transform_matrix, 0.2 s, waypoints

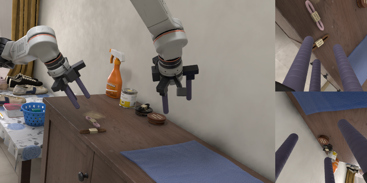R 719 -289 997, 47 27 -84, -73 -41 -54, 86. L 532 -30 914, 59 -3 -81, 77 -28 58, 45. Camera 6 -1045 1304, 58 77 -28, 81 -56 15
right matrix: 0.487 -0.734 0.474 0.719 -0.874 -0.407 0.267 -0.289 -0.003 -0.544 -0.839 0.997; gripper: 0.086
left matrix: 0.247 0.767 0.592 0.532 0.958 -0.283 -0.033 -0.030 0.143 0.575 -0.805 0.914; gripper: 0.045

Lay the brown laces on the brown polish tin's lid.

right matrix: 0.487 -0.734 0.474 0.719 -0.874 -0.407 0.267 -0.289 -0.003 -0.544 -0.839 0.996
left matrix: 0.161 0.825 0.542 0.525 0.985 -0.167 -0.039 -0.053 0.058 0.540 -0.840 0.892
